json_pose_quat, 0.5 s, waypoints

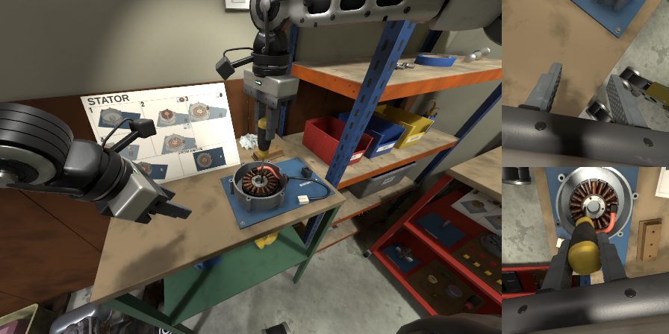R 453 -139 234, 2 1 -100, 95 33 2, 28. L 360 73 150, 26 -41 -88, -84 -54 0, 54. Base. Head -14 40. Camera 122 -21 420, 74 -19 -65, -25 -97 0
{"right": {"position": [0.453, -0.139, 0.234], "rotation": [0.004, 0.581, 0.814, 0.008], "gripper": 0.028}, "left": {"position": [0.360, 0.073, 0.150], "rotation": [0.120, 0.850, -0.465, 0.219], "gripper": 0.054}, "base": [0.000, 0.000, 0.000], "head": [-0.250, 0.701]}

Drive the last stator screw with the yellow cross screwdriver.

{"right": {"position": [0.455, -0.139, 0.233], "rotation": [0.000, 0.037, 0.999, 0.006], "gripper": 0.019}}
